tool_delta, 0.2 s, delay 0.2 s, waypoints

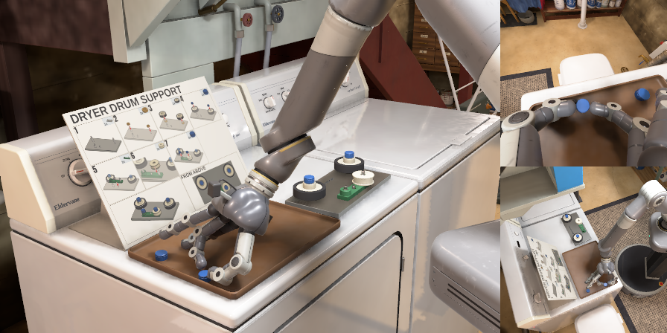R -101 560 974, -57 75 -33, -56 -6 83, 21, tips 0 -24 157, 30 122 159, 0 20 159, -30 124 157. Camera 579, -1 35 94, 100 3 0

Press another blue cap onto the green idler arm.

R500500500500500500492t500506501i500503498m500497501r500501499
